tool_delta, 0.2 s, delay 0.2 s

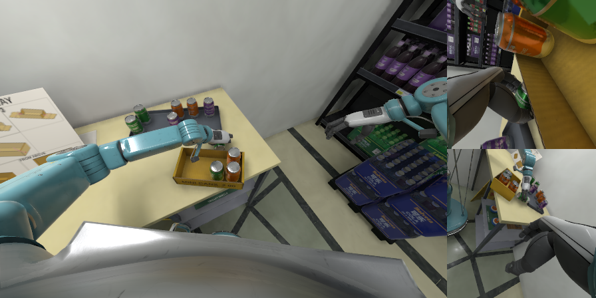R 431 427 339, 0 100 0, -94 0 34, 67, tips 15 6 125, 21 88 126, 4 88 125. L -19 540 411, -9 87 49, -99 0 -17, 46, tips 16 -14 125, 21 -74 125, 4 -75 125. Base. Camera 1420, 0 83 56, 100 0 0

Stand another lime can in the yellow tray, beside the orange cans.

R500500500t500500500i500500500m500500500 L484499473501501498485t502467492i499522494m500512497 B500500500
